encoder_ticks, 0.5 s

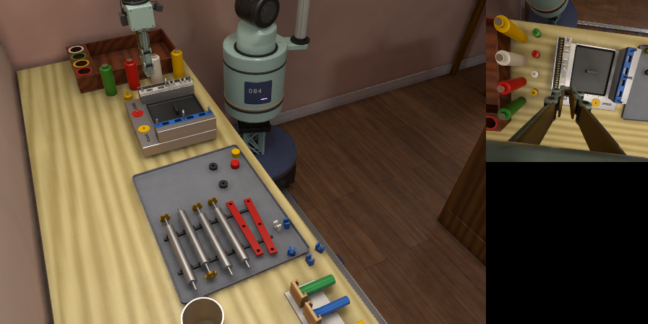R joints 56 16 127 2 37 -165, 339 -440 208, 2 1 -100, 95 30 2, 13. Torso joints 34. Base. Camera 1701 -249 980, -73 8 -68, 11 99 0
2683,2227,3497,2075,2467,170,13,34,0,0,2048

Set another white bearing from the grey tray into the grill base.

2694,2283,3532,2047,2375,182,0,34,0,0,2048
